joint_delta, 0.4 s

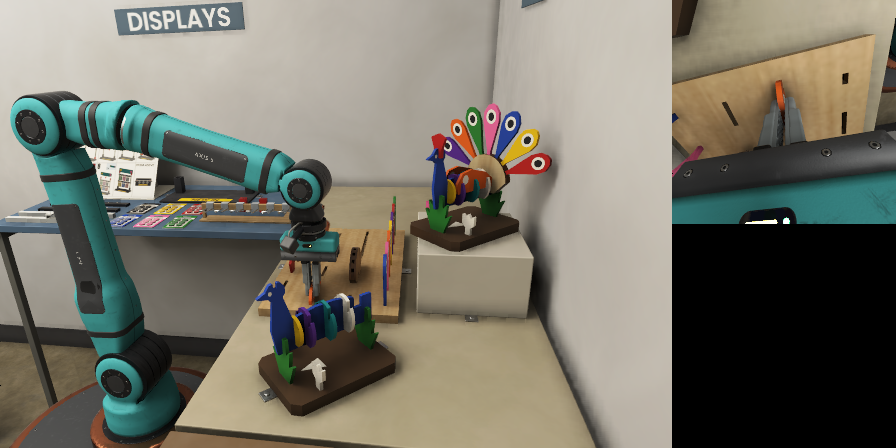R joints 27 -11 118 0 73 -94, 480 -214 889, 0 0 -100, -92 40 0, 5. Camera 332 -1068 1351, 22 91 -35, 97 -24 -4

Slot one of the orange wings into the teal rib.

R503496477502526502495
